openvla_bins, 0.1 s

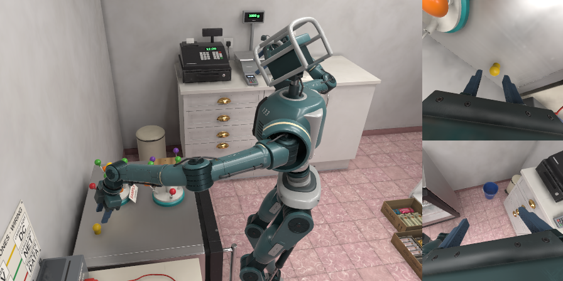R 248 -407 1794, -63 52 58, 1 -74 67, 110. L -395 268 1202, -40 80 46, 53 60 -59, 46. Base. Camera 943, 1 -85 -53

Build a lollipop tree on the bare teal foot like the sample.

128 128 128 128 128 128 255 126 131 128 129 129 128 106 128 128 128
